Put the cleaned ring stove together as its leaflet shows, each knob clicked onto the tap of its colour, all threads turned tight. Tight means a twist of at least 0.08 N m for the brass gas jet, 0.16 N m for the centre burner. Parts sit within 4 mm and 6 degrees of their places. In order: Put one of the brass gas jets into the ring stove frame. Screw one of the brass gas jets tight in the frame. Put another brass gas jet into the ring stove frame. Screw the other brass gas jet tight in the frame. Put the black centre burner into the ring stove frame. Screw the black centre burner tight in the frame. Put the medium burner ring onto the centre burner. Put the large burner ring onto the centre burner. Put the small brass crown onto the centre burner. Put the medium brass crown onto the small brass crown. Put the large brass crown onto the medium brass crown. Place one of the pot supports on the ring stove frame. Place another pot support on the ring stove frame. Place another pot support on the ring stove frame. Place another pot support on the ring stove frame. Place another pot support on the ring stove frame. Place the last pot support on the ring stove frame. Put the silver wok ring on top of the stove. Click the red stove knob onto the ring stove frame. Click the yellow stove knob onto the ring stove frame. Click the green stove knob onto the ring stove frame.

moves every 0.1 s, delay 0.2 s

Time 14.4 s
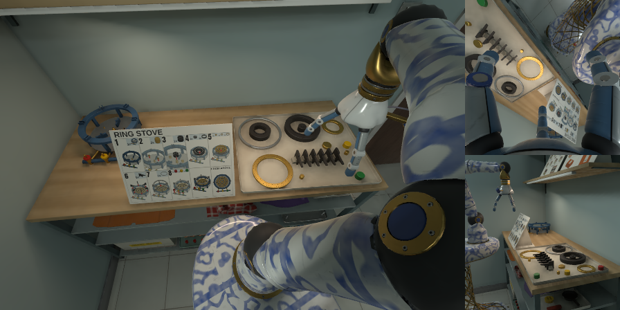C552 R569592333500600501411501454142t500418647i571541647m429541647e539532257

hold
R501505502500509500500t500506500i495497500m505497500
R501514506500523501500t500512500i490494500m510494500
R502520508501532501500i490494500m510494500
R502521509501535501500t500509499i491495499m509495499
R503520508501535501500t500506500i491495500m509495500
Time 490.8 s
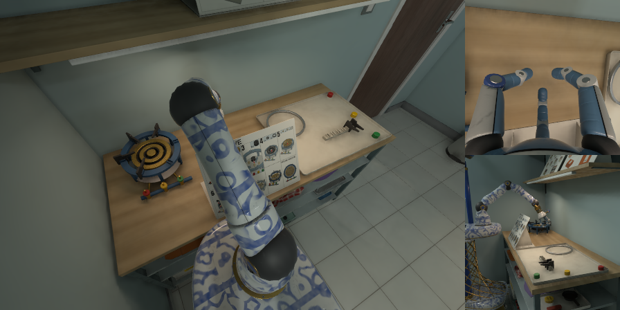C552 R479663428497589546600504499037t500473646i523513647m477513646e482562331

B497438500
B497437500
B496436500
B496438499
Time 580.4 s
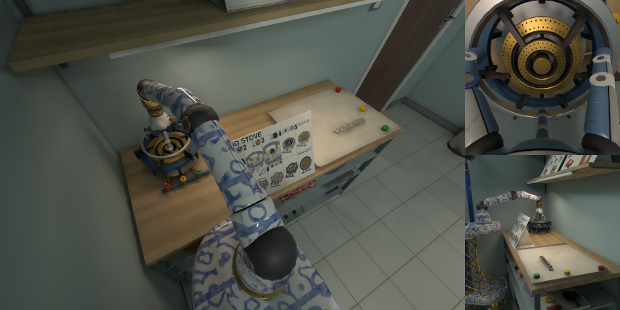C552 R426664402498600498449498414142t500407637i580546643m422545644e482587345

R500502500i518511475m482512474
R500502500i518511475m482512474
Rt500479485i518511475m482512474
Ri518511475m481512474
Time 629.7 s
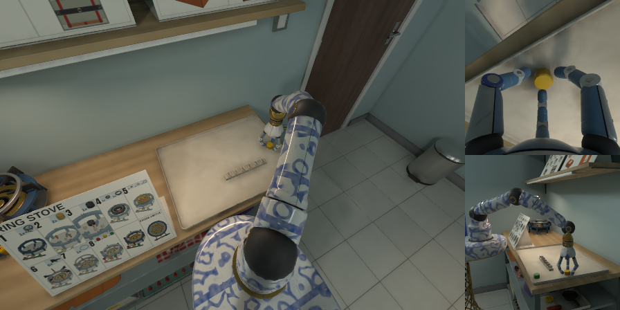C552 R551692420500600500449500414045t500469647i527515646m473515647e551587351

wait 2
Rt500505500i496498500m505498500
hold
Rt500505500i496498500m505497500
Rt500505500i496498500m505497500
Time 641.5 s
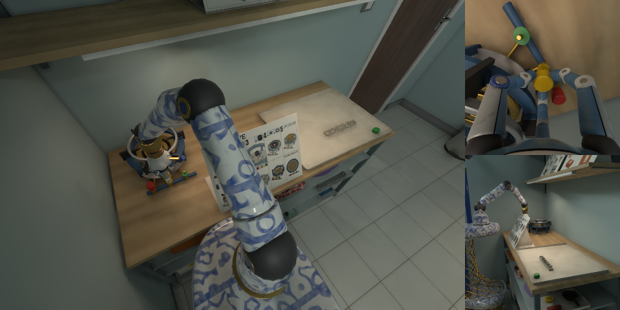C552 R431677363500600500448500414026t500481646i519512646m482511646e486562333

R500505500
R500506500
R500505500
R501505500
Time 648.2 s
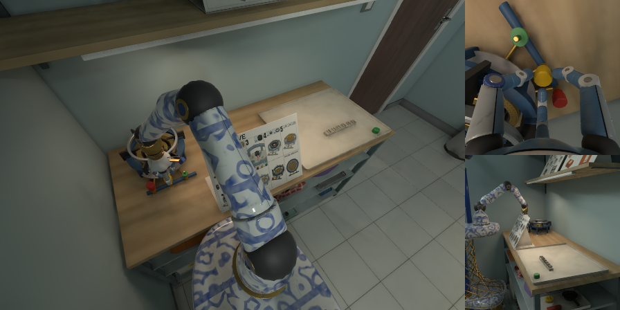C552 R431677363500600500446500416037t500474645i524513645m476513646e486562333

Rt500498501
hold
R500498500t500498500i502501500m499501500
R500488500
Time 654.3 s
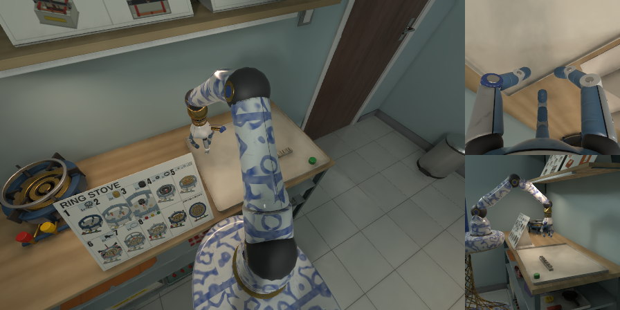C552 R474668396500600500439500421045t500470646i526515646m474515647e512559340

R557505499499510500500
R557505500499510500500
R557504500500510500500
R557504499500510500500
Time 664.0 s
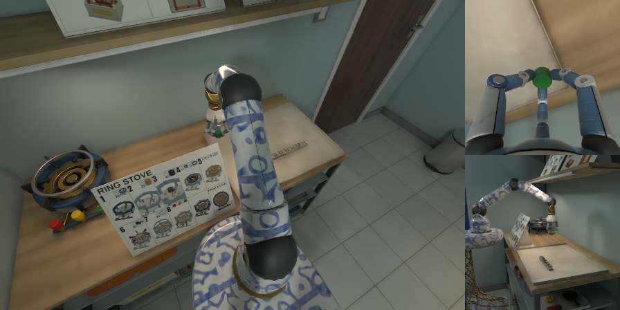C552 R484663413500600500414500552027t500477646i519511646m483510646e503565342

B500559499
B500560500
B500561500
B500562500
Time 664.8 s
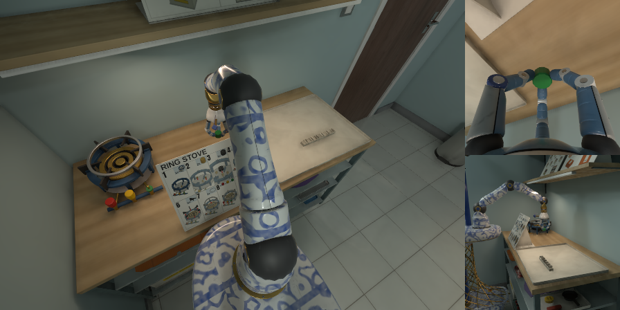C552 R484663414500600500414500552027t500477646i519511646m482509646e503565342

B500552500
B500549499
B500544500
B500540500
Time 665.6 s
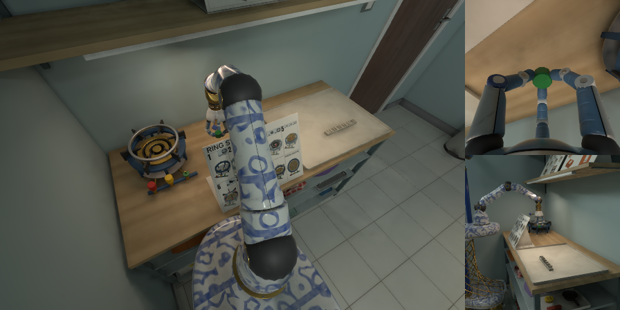C552 R484663414500600500414500552027t500477646i519511646m482509646e505565343

B500511500
hold
hold
hold
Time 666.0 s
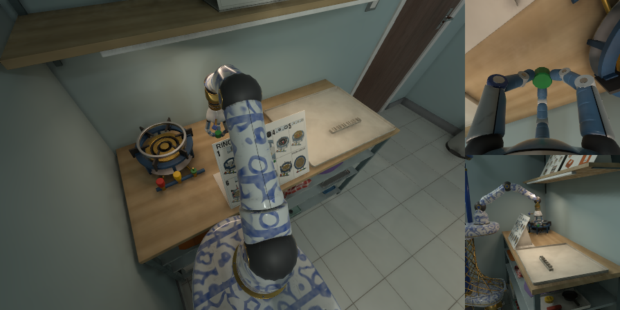C552 R484663414500600500414500552027t500477646i519511646m482509646e506565344

hold
R492498499
R484495498
R475493496
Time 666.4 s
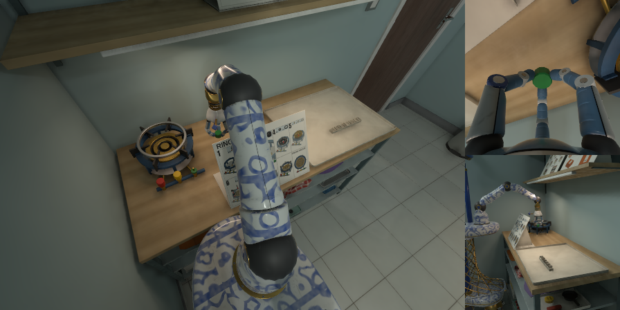C552 R484663413500600500414500552027t500477646i519511646m482509646e505565343

R470492494
R465490488
R463488481
R468488469
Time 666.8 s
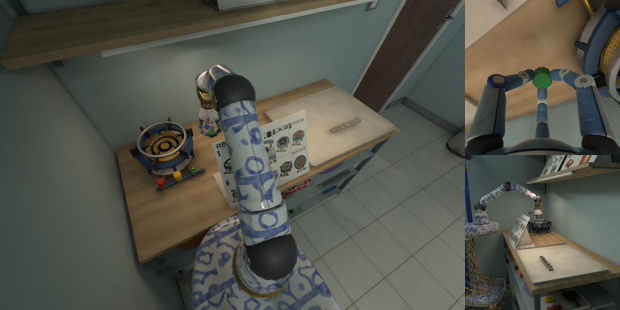C552 R473661411500600500414500552027t500477646i519511646m482509646e500565341

R475488460
R483490454t500515493i482489490m519489489
R488494452t500517492i479487489m521488488
R491504452t500519490i477486486m524487485
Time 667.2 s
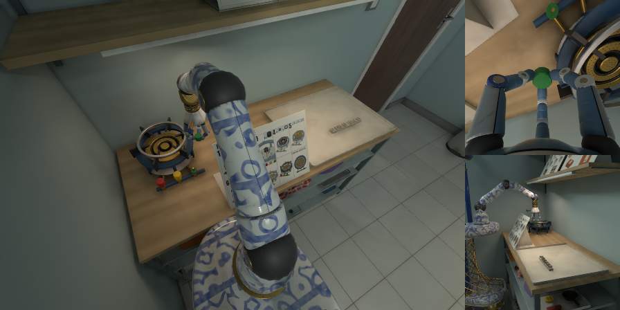C552 R461656398500600500414499552027t500477646i519511646m482509646e496556332

R493514456t500520490i476485485m525486484
R495525470
R497532484
R500533494t500517492i479487488m522487487
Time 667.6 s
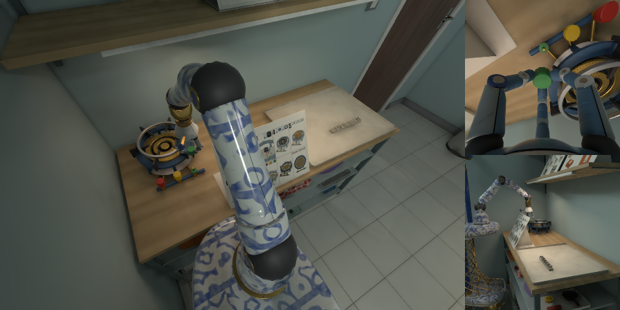C552 R457659379500600501414499552027t500478645i519511646m483510646e494549325

R501528498t500519491i477486486m523486486
R500520500t500520490i476485485m524485484
R500514500t500517492i479487488m522487487
R500507500t500514494i483489491m517490491
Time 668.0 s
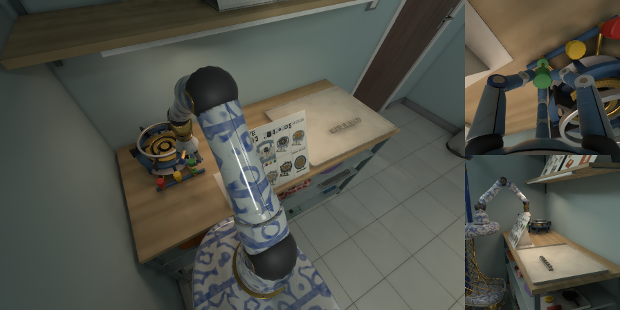C552 R457672377500600500414500552027t500478645i519511646m483510646e491554329

hold
hold
hold
R500500500
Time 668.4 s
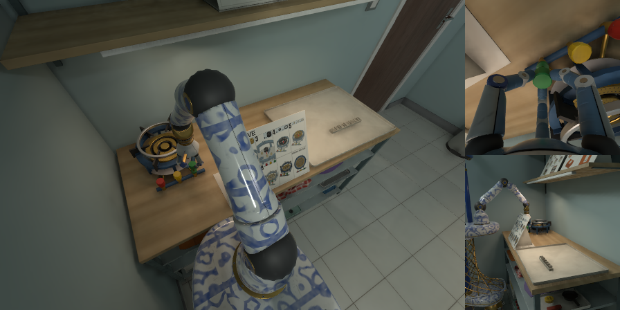C552 R457675377500600500414500552027t500478646i519511646m483510646e491555329

R499501500
R499503500
R500504500
R500504501
R500505500
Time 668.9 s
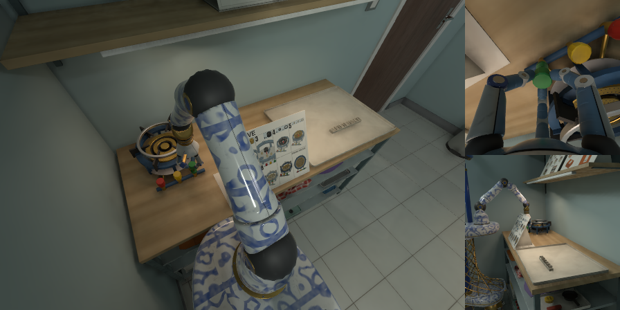C552 R456675377500600500414500552027t500478646i519511646m483510646e491556330

R500505500
R500505500
R500505500
R500506500
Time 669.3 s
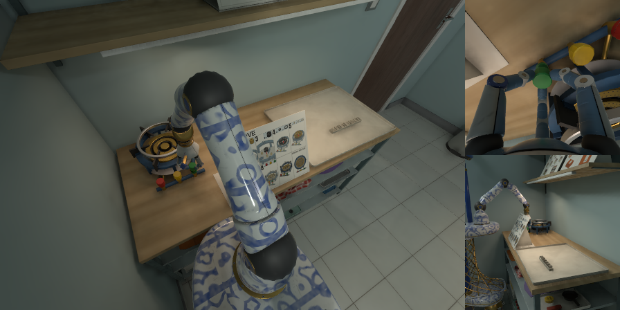C552 R456678377500600500414500552027t500478646i519511646m483510646e490557331

R500505500
R501505500
R501505500
R500506500
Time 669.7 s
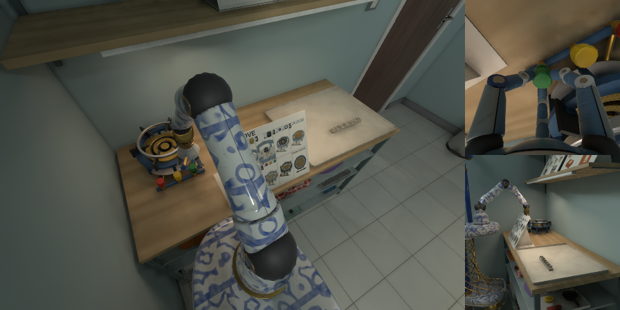C552 R456680377500600500414500552027t500478646i519511646m483510646e489558332

R500506500
R500507500t500515493i482489490m518489490
R500509500t500517492i479487488m521487488
R500510500t500519490i477486486m523486486
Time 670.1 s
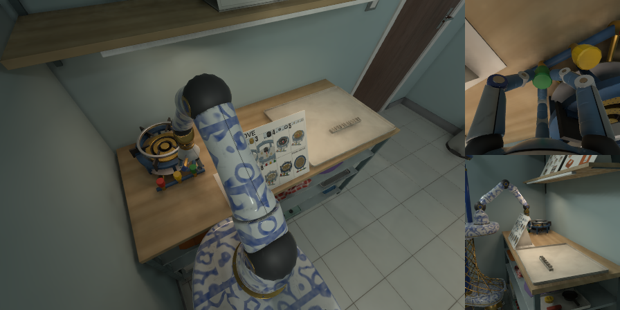C552 R456681377499600500414500552027t500478646i519511646m483510646e489559333

R500511500t500520491i475486485m525486484
R500500500
Ri476486486
hold
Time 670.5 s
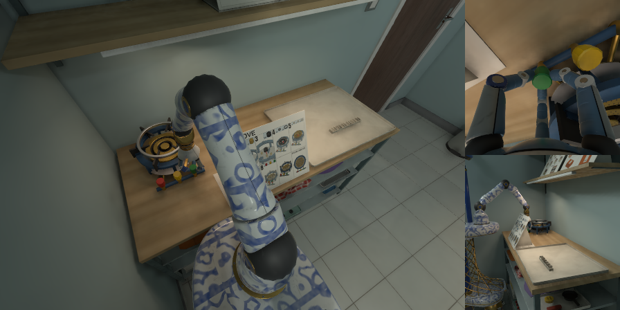C552 R456682377499600500414499552026t500477645i519511645m483509645e489559333

hold
hold
hold
R500500500
R500499499
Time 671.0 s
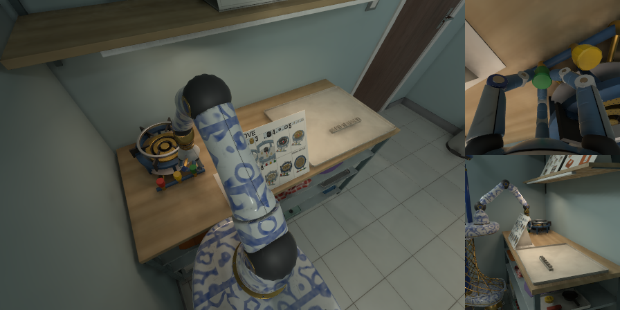C552 R456682377500600500414500552027t500477646i519510645m483509645e489559332

R500498499
Rt500517492i479489488m522488487
R500498500t500519491i476487486m524487485
Rt500520490i475486485m525486484
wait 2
R500497500t500510496i487493494m514492493
Rt500500501i499500500m501500500
R500497500500501500500t500499500i501500500m499500500
R500497499t500499500i501501500m499501500
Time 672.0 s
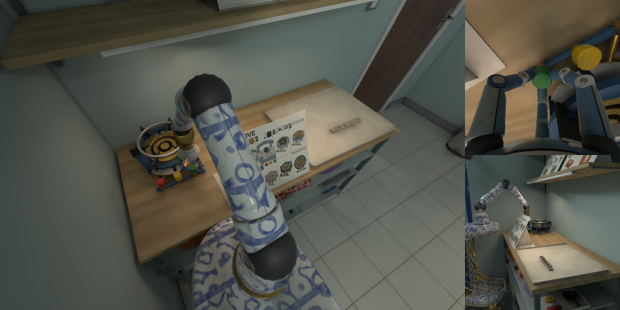C552 R456681377500600500414500552027t500477646i519511646m483509646e489559332

R500497499500501500500t500499499i501501499m499501499
R500497500t500498499i502501499m498501499
R500494500500501500500t500496499i503502499m497501499
R500490500t500497500i502501500
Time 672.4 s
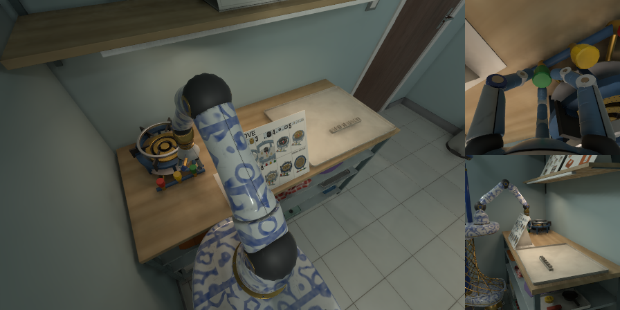C552 R456680377500600500415500553032t500474646i521512646m480511646e489558331

R500487500i502501501m496503501
R500486500i502501501
R500491500m497502501
Rm498501500
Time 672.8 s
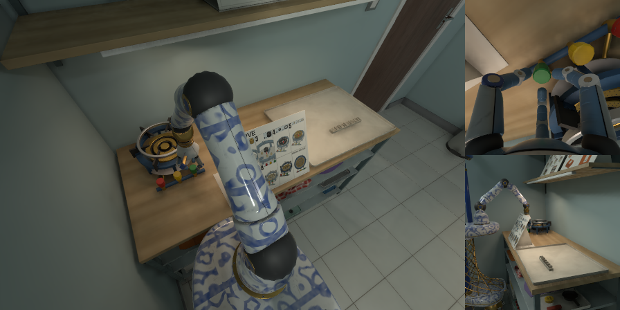C552 R456676377499600500415500553039t500471646i524513646m477513646e491556330

Ri501501501m499501500
hold
R500498500t500496500i503502500m497502500
R500488500t500491500i508505500m492505500
R500476500t500486500i512507500m488507500
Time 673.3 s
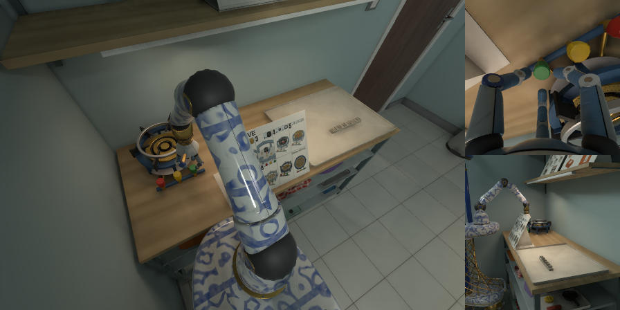C552 R456674377500600500415500553042t500471646i525515647m475514647e491555329

R499465498t500483500i515509500m485509500
R495460496t500482500i516509500m484509500
R486460489t500482500i517510500m483510500
R477464481500500499500t500482500i517510500m483510500
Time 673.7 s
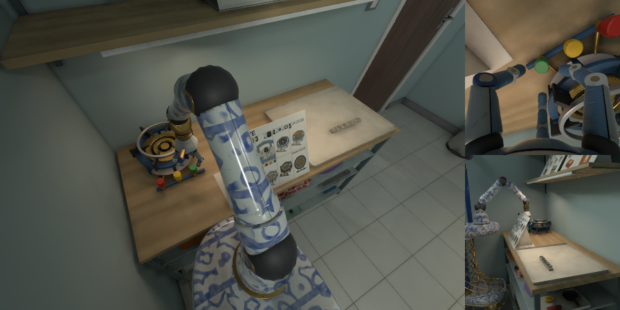C552 R456664376499600500415499553073t500455646i538522647m462522647e494549324

R471474475t500486501i513508500m487508500
R469484473t500491500
R472491476
R476494480
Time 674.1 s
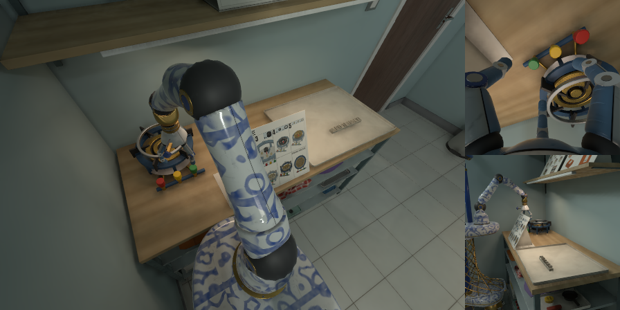C552 R446650368500600501415500553115t500434647i556533647m444533647e492545316

R482497485500500500500
R488498490
R494499495
hold
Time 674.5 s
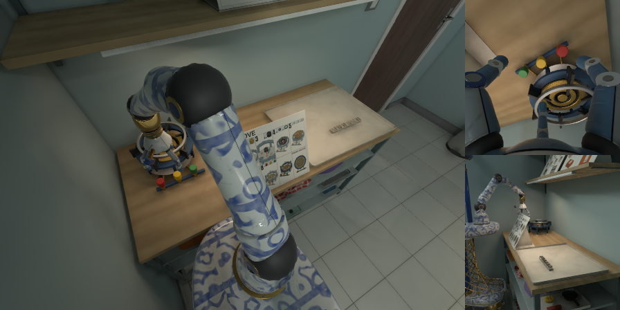C552 R437648360500600501415500553119t500432646i558534647m442534647e489544313

R500500500
hold
hold
hold
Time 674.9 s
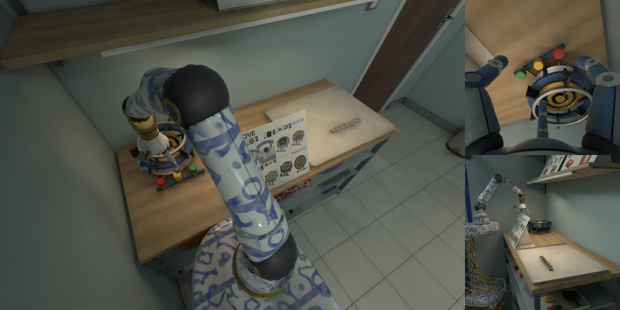C552 R436648359500600500415500553119t500432646i558534647m442534647e488544312

hold
hold
hold
hold
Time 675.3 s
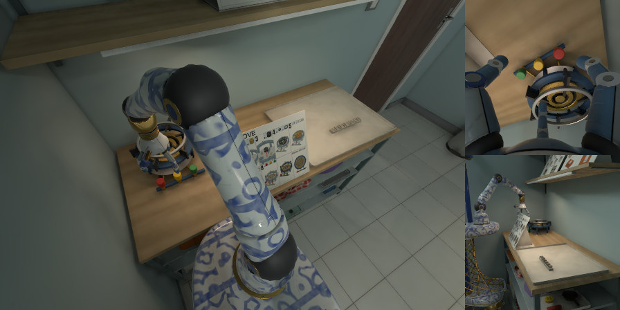C552 R436648359500600500415500553119t500432646i558534647m442534647e489544312

hold
hold
hold
hold
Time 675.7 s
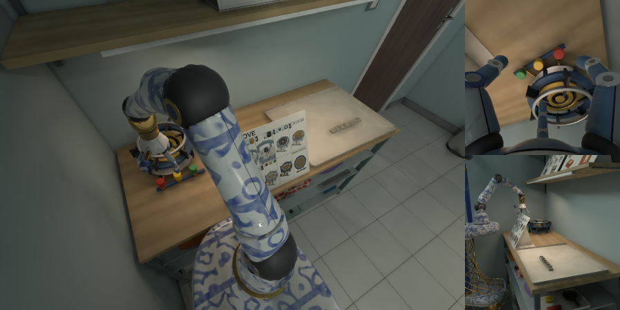C552 R436648359500600500415500553119t500432646i558534647m442534647e489544312

done
